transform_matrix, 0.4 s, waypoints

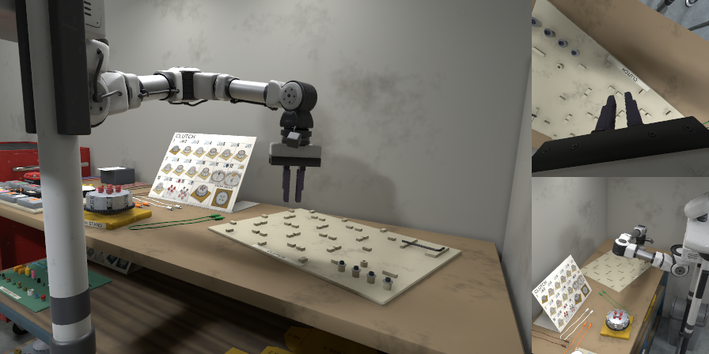R 537 -330 146, 0 1 -100, -51 86 1, 17. Base. Camera -174 -592 299, 90 42 -14, 43 -90 4
matrix: -0.860 -0.510 -0.001 0.537 -0.510 0.860 0.013 -0.330 -0.006 0.011 -1.000 0.146; gripper: 0.017
base: 0.000 0.000 0.000

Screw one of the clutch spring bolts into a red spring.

matrix: -0.816 -0.578 0.004 0.512 -0.578 0.816 0.010 -0.424 -0.009 0.005 -1.000 0.129
